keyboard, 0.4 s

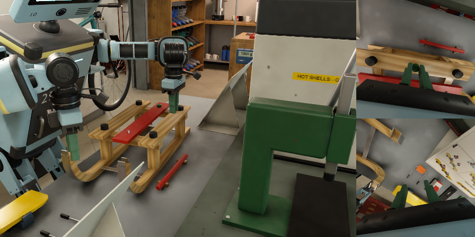R -260 381 720, 1 100 0, 44 -1 -90, 43. L -13 419 1130, 0 100 0, -39 0 -92, 17. Base. Camera 1436, 0 38 93, 100 -1 0

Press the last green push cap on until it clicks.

L> a79 r2 s44 x17
